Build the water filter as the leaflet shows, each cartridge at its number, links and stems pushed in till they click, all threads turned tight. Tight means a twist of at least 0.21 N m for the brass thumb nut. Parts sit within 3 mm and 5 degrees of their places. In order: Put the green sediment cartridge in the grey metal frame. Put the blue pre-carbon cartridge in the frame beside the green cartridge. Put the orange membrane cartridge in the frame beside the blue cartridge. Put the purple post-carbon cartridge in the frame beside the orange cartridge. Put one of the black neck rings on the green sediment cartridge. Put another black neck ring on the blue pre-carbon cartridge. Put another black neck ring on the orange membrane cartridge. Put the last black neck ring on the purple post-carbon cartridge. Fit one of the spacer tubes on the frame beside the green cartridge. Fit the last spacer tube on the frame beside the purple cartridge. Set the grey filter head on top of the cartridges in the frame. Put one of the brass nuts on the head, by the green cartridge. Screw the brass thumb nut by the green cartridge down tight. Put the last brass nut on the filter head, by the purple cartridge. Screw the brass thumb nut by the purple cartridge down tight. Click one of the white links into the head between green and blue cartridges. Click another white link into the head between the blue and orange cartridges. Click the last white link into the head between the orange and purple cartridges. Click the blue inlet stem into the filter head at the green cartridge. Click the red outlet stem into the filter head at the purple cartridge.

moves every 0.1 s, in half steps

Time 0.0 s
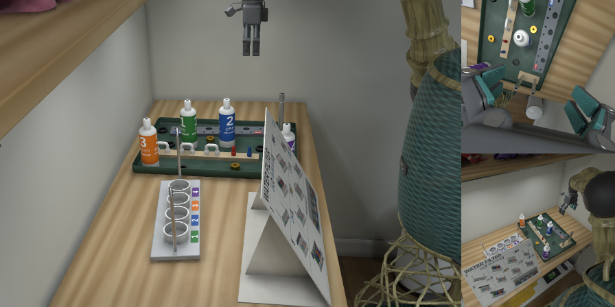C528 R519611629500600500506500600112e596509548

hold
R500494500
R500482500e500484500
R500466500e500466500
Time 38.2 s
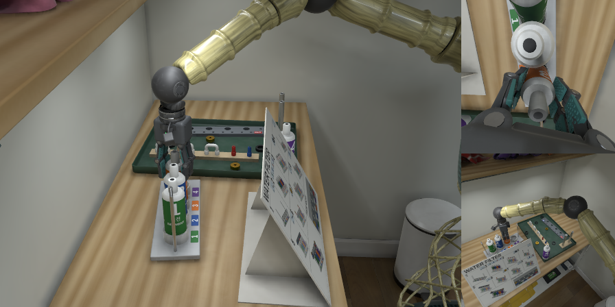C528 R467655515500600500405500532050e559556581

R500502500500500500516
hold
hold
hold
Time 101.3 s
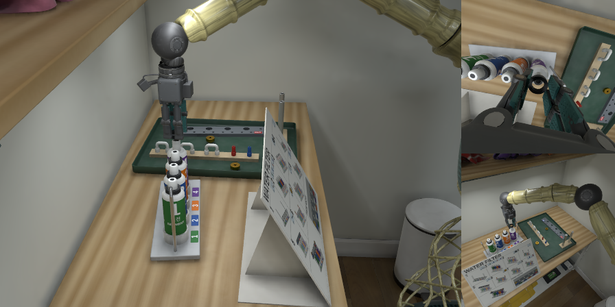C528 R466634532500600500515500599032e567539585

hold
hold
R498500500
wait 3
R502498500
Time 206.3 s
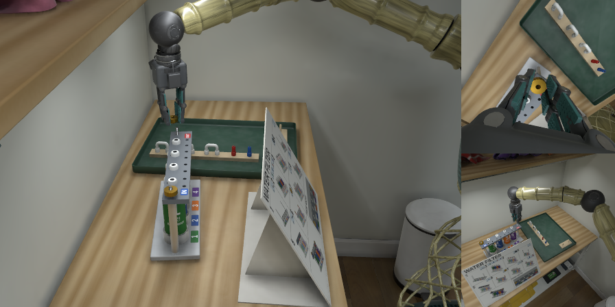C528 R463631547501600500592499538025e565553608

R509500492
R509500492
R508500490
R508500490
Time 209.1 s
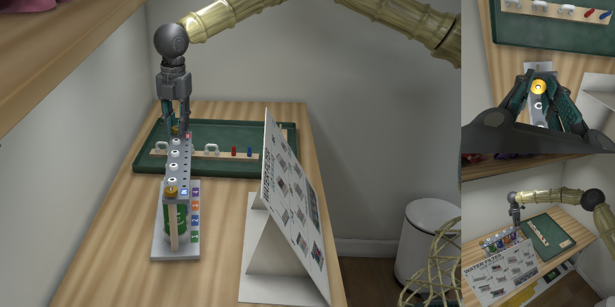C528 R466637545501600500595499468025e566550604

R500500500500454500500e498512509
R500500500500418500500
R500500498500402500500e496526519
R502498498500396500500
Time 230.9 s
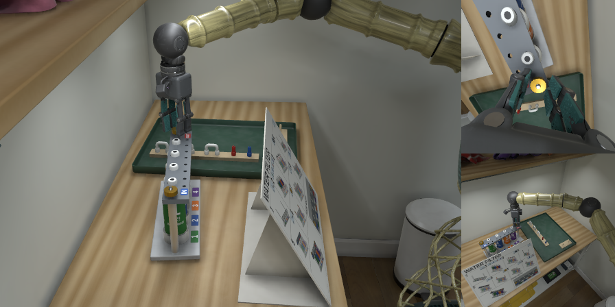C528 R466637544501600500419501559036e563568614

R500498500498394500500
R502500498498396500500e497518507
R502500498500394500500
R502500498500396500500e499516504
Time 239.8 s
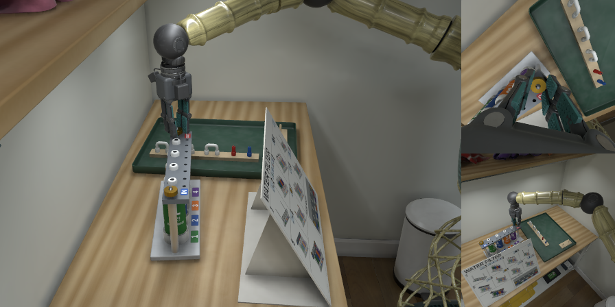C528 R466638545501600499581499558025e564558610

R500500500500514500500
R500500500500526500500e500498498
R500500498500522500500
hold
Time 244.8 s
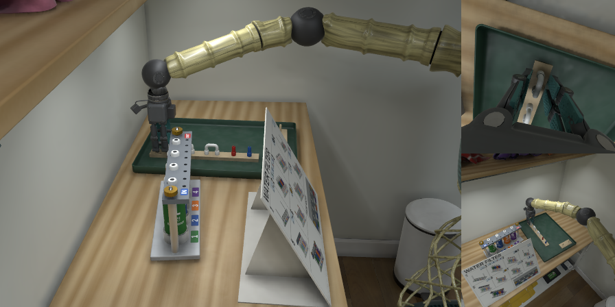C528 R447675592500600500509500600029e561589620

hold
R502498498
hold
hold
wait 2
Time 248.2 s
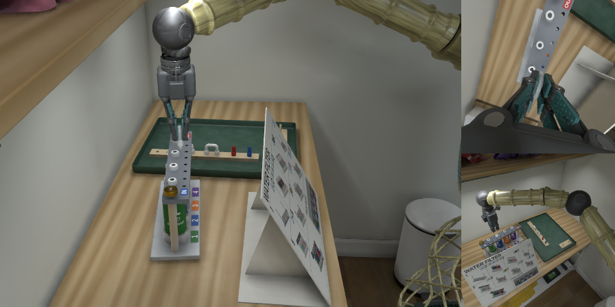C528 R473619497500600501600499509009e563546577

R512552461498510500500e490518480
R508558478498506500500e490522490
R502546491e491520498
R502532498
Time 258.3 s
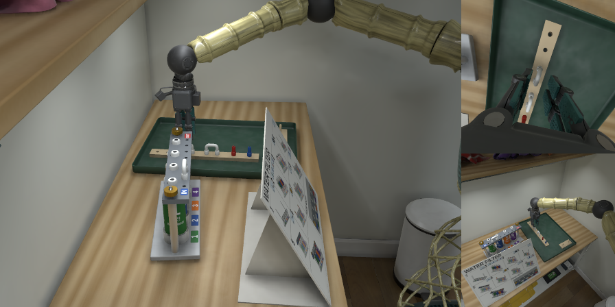C528 R467664590501600500510500599032e573576639

R500502498
R500500498500498500500
hold
hold
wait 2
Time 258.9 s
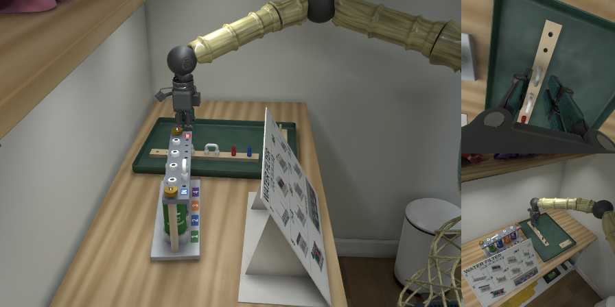C528 R467665590501600500510500600032e573576638

hold
R502498498
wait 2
R500502498
R500510498
R502522498
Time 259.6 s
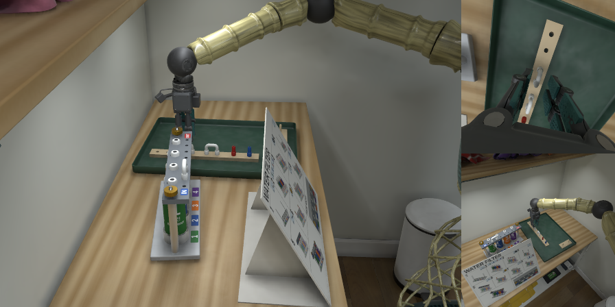C528 R467666590501600500510500600032e572576638

R502536498
R502544498
R502538498e498522502
R500526500500500502500
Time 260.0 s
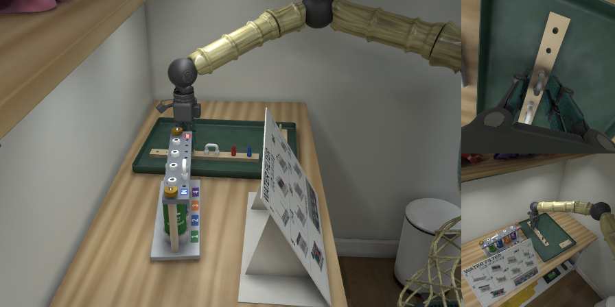C528 R467674589501600500510500600032e571580638

R500512500
hold
hold
R502498500500500500468
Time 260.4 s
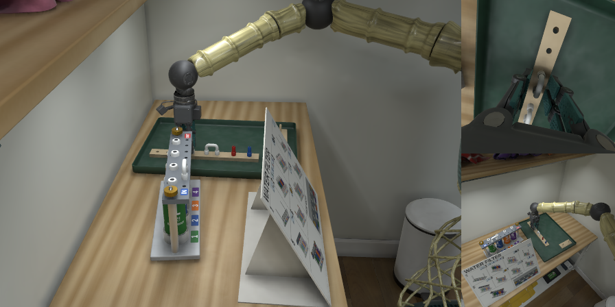C528 R467675589500600500510500600032e571581638

hold
hold
hold
hold
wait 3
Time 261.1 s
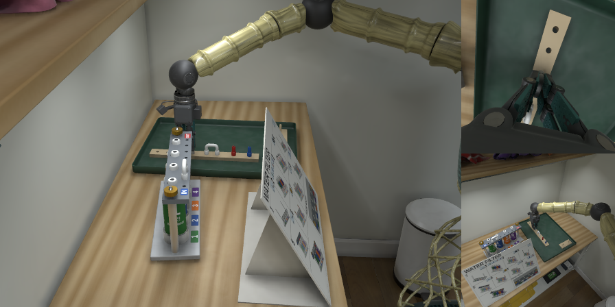C528 R467675590500600500510500600009e571581638

R500486498
R500470498
R502448498
R501432496500502500500e509468502
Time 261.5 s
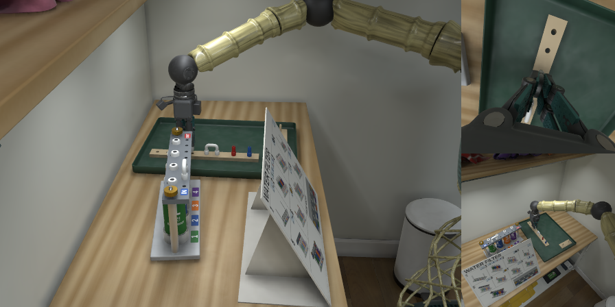C528 R467670589500600500510500600009e572578638

R501418487500510500500e508466500
R502412481502518500500e507458493
R503414475502524498500e503458487
R504426471500528498500e501462484
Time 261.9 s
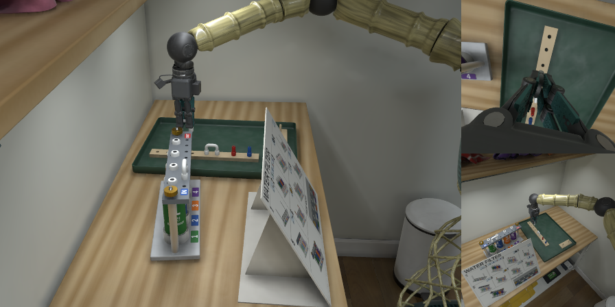C528 R468652586500600500521500598009e574569637

R503434465500532500500e500464482
R502440461500532500500e497466478
R503442454500532500500e497466474
R506446448500530500500e494468471
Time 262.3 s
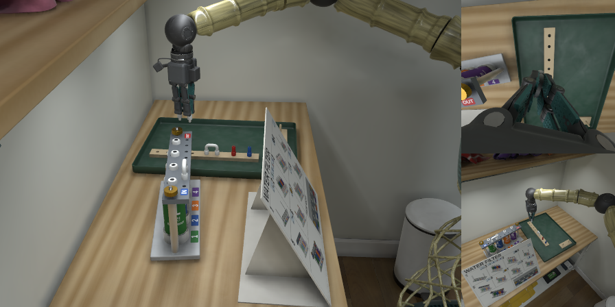C528 R468638578500600500544500590009e573562633

R506450442500532500500e494470469
R505452438500532500500e493470465
R506458431500534498500e489472457
R507460427500536498500e491470455
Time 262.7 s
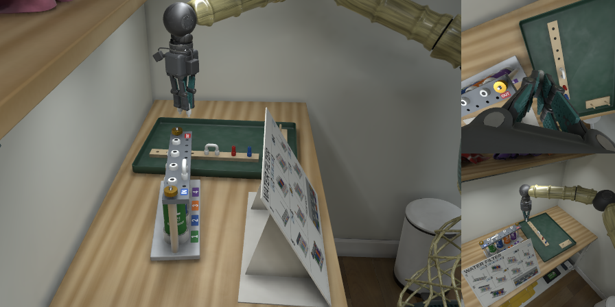C528 R469628565500600500564500577009e572555625

R508466423500536500500e490472453
R508470421500536500500e490476451
R507472417500536500500e489478447
R507474415500536500500e489478445
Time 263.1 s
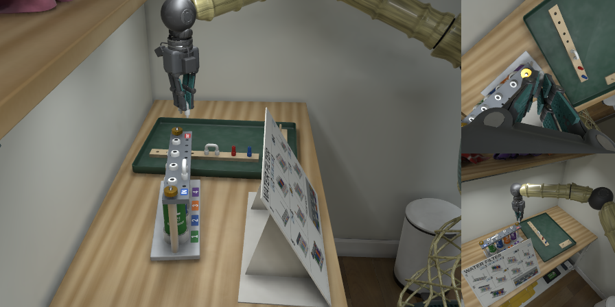C528 R471621548501600501583499556009e569549614

R509478414500536500500e488478443
R507478417498536500500e490480443
R507482417498536500500e492482442
R508488419500536500500e492486440
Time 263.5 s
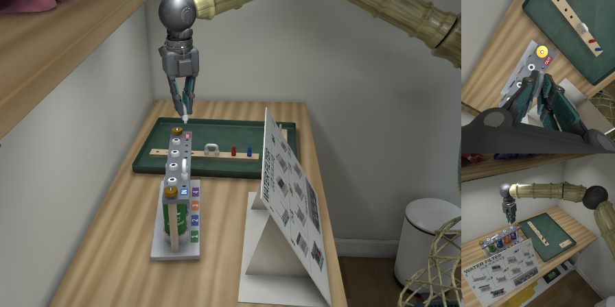C528 R472617530501600500595499532009e567545602

R508498423500534500500e488492443
R507508427500528500500e489498449
R506524440498522500500e489504457
R504538450498518500500e489512466
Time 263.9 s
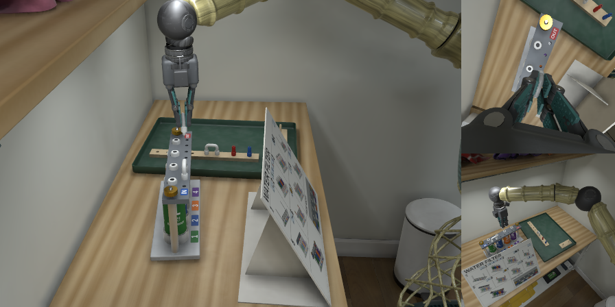C528 R474619514501600500599499511009e565544590

R503550467500510500500e487520478
R502552479500504500500e487522488
R502544491
R502530498
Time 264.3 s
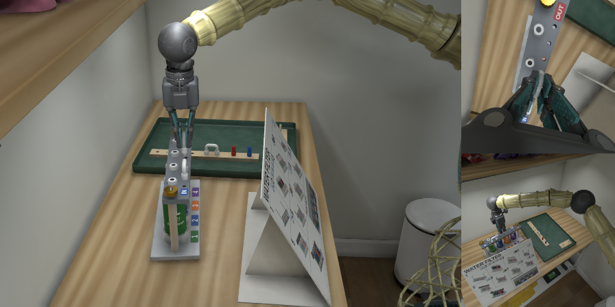C528 R474630509501600500600499506009e563549587

R500514500
R500506500
R500502500
R500502500500502500500
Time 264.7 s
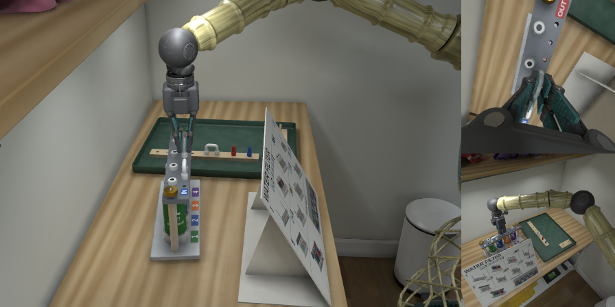C528 R474632509501600500600499506009e562549587

hold
hold
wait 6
R501500496
R504502491500498500500
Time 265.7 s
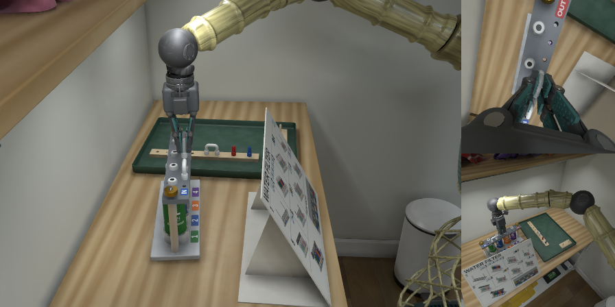C528 R474632509501600500600499505009e562549586

R505506493
R502508498
R500510500
R500512500
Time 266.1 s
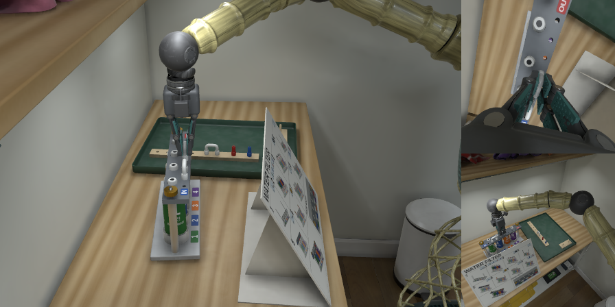C528 R475634508501600500600499506009e562550586

R500512498
R500510500
hold
hold
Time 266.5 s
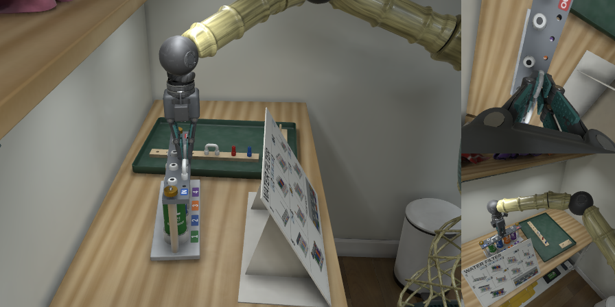C528 R475636508501600500600499506009e562550586

hold
R500502500
R500506500
R500510500e497510505
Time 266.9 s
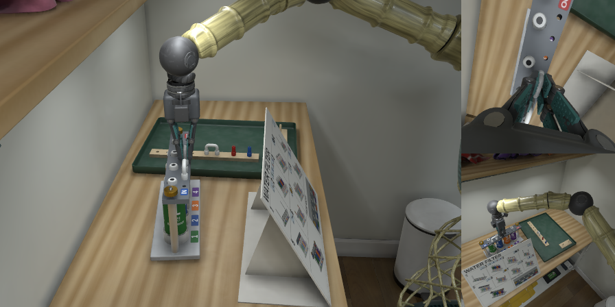C528 R475636508501600500600499506009e561551586

R500512500
R500518502
R500522502500500500500
R500528500
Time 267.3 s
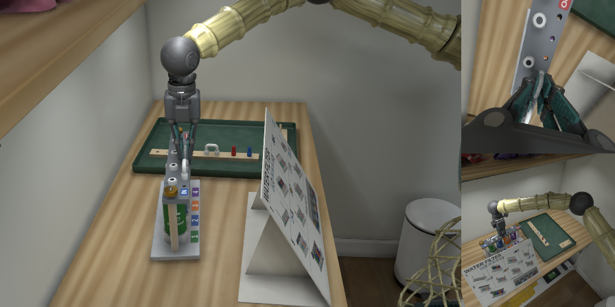C528 R475636508500600499600500506009e561551586

R500532500
R500536502
R496504501500500500500
R498504500
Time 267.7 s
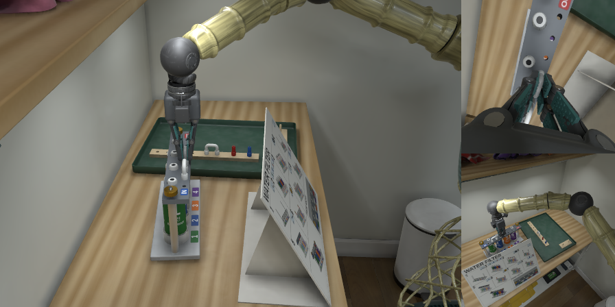C528 R475636508501600500600499506009e561551585

hold
hold
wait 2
R498502502
R500498502
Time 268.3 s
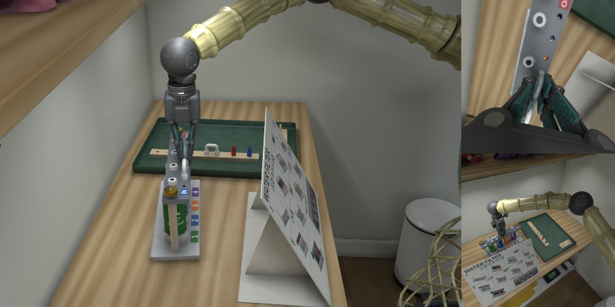C528 R475636508501600500600499506009e562551586

R500494502
hold
hold
R502498500
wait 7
R502498500500500500511
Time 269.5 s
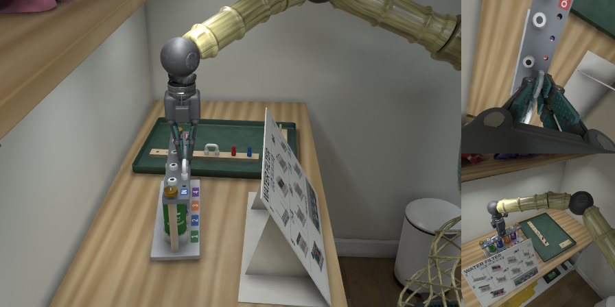C528 R475636508500600500600500506009e562550586

hold
hold
R500500500
R500498500
R500482500
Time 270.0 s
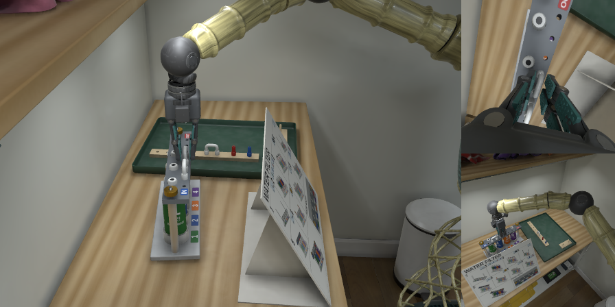C528 R475636508500600500600500506020e562550586

R500462500
R500440502
R501428506500498498512e511476506
R504430518500494498500e511478516
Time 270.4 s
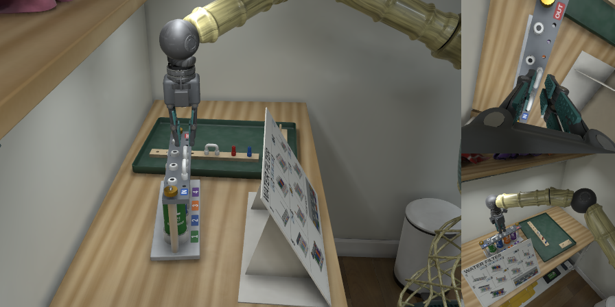C528 R475625508501600500600499506021e564545586

R505446532500490500500e514480528
R507466543500484500500e514486538
R509482553500478500500e514492546
R509500562500472500500e512500557
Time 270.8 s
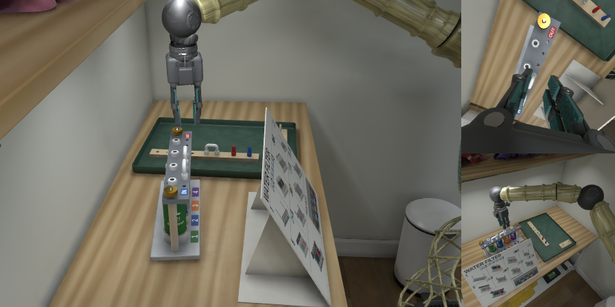C528 R476616517501600500598499518032e567542594

R509512565500468500500e511506561
R510522569500466500500e511510563
R513530571500464500500e511516565
R513534571502462500500e511522565
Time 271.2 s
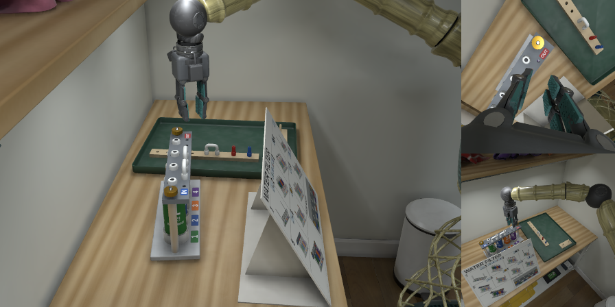C528 R478621532500600500591500542032e570544608

R511536571502462500500e511524561
R510538569500464498500e513524561
R512538569500464498500e515524560
R512536569500462500500e516524558
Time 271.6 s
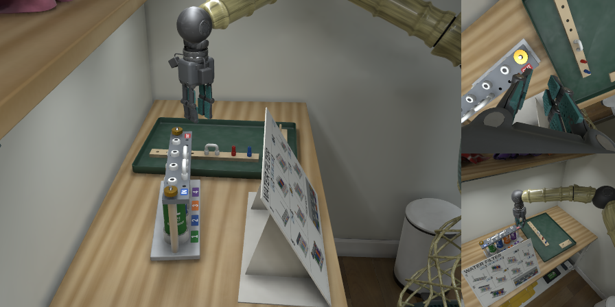C528 R481629547501600500575500566032e573549622

R510538569500462500500e518526558
R510536569500462500500e518528556
R512538569502462500500e519528553
R513538571502462500500e521528553
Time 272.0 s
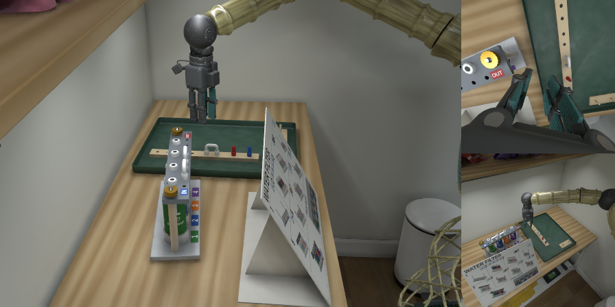C528 R483637563500600500553500585032e577555634

R512536569500464500500e521528551
R510538569500464500500e523528550
R510544567500462500500e520530545
R511554563500464500500e519530541
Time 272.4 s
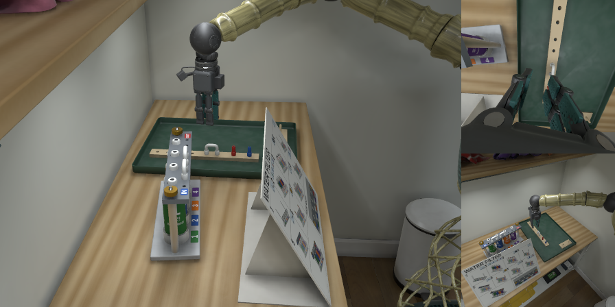C528 R486646578501600500528500596032e581561645

R510560557500468500500e516532536
R507566543502478500500e507536525
R504566528502486500500e501532514
R502550512e497524507
